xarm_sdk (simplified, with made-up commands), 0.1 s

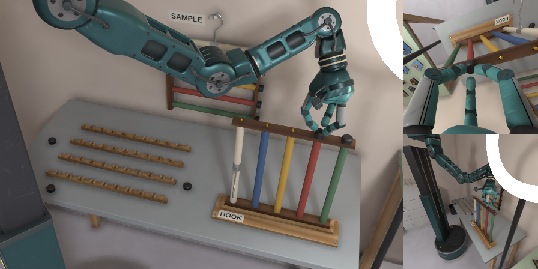R 563 -243 1080, 0 1 -100, 17 98 1, 17, tips 0 -18 152, 14 8 152, -15 9 152. Base. Camera -183 -744 1759, 46 61 -64, 80 -59 2
arm.set_servo_cartesian([563.3, -242.6, 1080.3, 179.5, -0.2, 170.0])
arm.set_gripper_position(98)
arm.move_thumb(0.0, -17.7, 151.7)
arm.move_index(13.7, 7.9, 151.9)
arm.move_middle(-14.8, 8.5, 151.8)
base.move(0.0, 0.0, 0.0)

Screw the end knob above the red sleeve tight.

arm.set_servo_cartesian([561.6, -242.5, 1080.9, 179.8, -0.1, 200.3])
arm.set_gripper_position(145)
arm.move_thumb(0.0, -20.9, 152.3)
arm.move_index(17.9, 10.4, 152.7)
arm.move_middle(-17.5, 10.8, 152.5)
